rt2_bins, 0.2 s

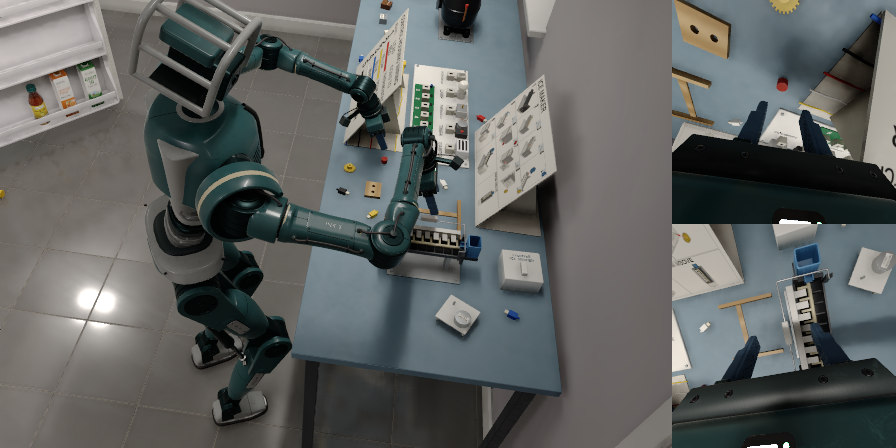R 565 -189 200, 32 -19 -93, -49 -87 1, 70. L 594 162 94, 36 -11 -93, 31 95 0, 44. Base. Camera -149 -1064 1371, 29 58 -76, 92 -38 6

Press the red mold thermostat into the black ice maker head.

0 128 128 128 128 128 128 93 130 127 126 128 129 128 152 128 128 128
